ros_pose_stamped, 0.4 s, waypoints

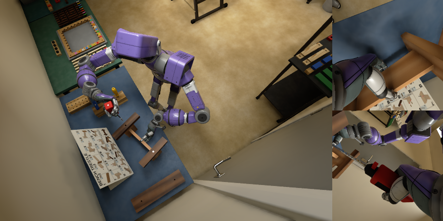R 476 3 1230, 70 71 0, -71 70 2, 7, tips 16 32 123, 22 58 124, 4 50 122, -12 54 120. L 494 135 888, 97 -26 0, 0 -1 100, 63, tips 15 -6 125, 21 -85 125, 3 -85 125, -13 -85 122. Base. Camera 587 465 2111, -29 -23 -93, -49 87 -6
right_pose: {position: {x: 0.4764, y: 0.0029, z: 1.2305}, orientation: {x: -0.264, y: 0.654, z: 0.281, w: 0.651}}
right_gripper: {position: 0.0069}
right_thumb: {thumb_x: 0.0156, thumb_y: 0.0317, thumb_z: 0.1234}
right_index: {index_x: 0.0217, index_y: 0.0575, index_z: 0.1243}
right_middle: {middle_x: 0.0041, middle_y: 0.0497, middle_z: 0.1225}
right_ring: {ring_x: -0.0123, ring_y: 0.0540, ring_z: 0.1204}
left_pose: {position: {x: 0.4938, y: 0.1350, z: 0.8885}, orientation: {x: 0.562, y: 0.430, z: 0.432, w: 0.559}}
left_gripper: {position: 0.0634}
left_thumb: {thumb_x: 0.0151, thumb_y: -0.0065, thumb_z: 0.1246}
left_index: {index_x: 0.0209, index_y: -0.0846, index_z: 0.1255}
left_middle: {middle_x: 0.0034, middle_y: -0.0851, middle_z: 0.1254}
left_ring: {ring_x: -0.0128, ring_y: -0.0853, ring_z: 0.1215}
base: {forward: 0.0000, left: 0.0000, turn_left: 0.000}

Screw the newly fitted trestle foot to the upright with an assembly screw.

right_pose: {position: {x: 0.4942, y: 0.0335, z: 1.2185}, orientation: {x: -0.268, y: 0.655, z: 0.276, w: 0.650}}
right_gripper: {position: 0.0000}
right_thumb: {thumb_x: 0.0161, thumb_y: 0.0449, thumb_z: 0.1202}
right_index: {index_x: 0.0201, index_y: 0.0474, index_z: 0.1217}
right_middle: {middle_x: 0.0041, middle_y: 0.0496, middle_z: 0.1224}
right_ring: {ring_x: -0.0122, ring_y: 0.0523, ring_z: 0.1199}
left_pose: {position: {x: 0.4937, y: 0.1350, z: 0.8882}, orientation: {x: 0.562, y: 0.431, z: 0.430, w: 0.561}}
left_gripper: {position: 0.0484}
left_thumb: {thumb_x: 0.0198, thumb_y: -0.0565, thumb_z: 0.1106}
left_index: {index_x: 0.0205, index_y: -0.0566, index_z: 0.1205}
left_middle: {middle_x: 0.0041, middle_y: -0.0692, middle_z: 0.1223}
left_ring: {ring_x: -0.0126, ring_y: -0.0787, ring_z: 0.1207}
